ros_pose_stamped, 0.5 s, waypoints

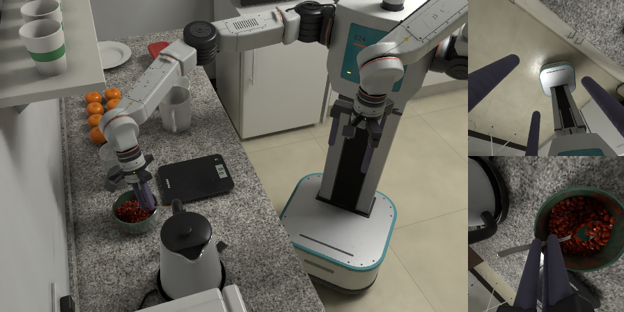R 772 -436 72, 16 35 -92, 62 -76 -18, 14. L 524 56 290, 0 0 -100, 0 -100 0, 116. Camera 1377 140 1027, -65 -33 -69, -45 89 0
right_pose: {position: {x: 0.7717, y: -0.4360, z: 0.0716}, orientation: {x: -0.929, y: -0.314, z: -0.134, w: 0.145}}
right_gripper: {position: 0.0144}
left_pose: {position: {x: 0.5240, y: 0.0559, z: 0.2903}, orientation: {x: -1.000, y: 0.000, z: 0.001, w: 0.001}}
left_gripper: {position: 0.1160}

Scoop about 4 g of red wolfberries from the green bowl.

right_pose: {position: {x: 0.7689, y: -0.4126, z: 0.0776}, orientation: {x: -0.936, y: -0.350, z: -0.046, w: 0.002}}
right_gripper: {position: 0.0000}
left_pose: {position: {x: 0.5235, y: 0.0567, z: 0.2899}, orientation: {x: -1.000, y: 0.000, z: 0.000, w: 0.001}}
